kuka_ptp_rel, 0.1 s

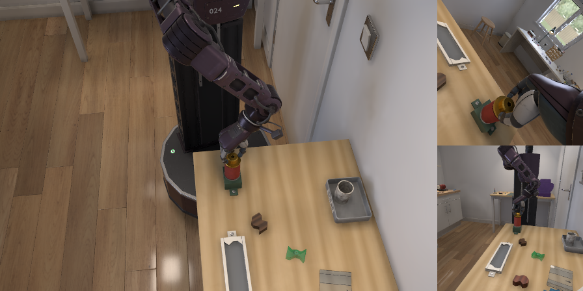R joints 102 7 -139 94 92 -79 166, 473 -104 125, 0 0 -100, 10 -99 0, 18, tips 12 17 104, 14 61 105, 5 36 59, -8 34 52, -18 33 47. Torso joints 733. Base. Camera 1114 -356 1146, -55 18 -81, 33 94 -1

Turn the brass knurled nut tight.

PTP_REL {A1 -0.10, A2 3.21, A3 0.66, A4 4.96, A5 -9.98, A6 0.72, A7 -4.65}
GRIP(18.5)
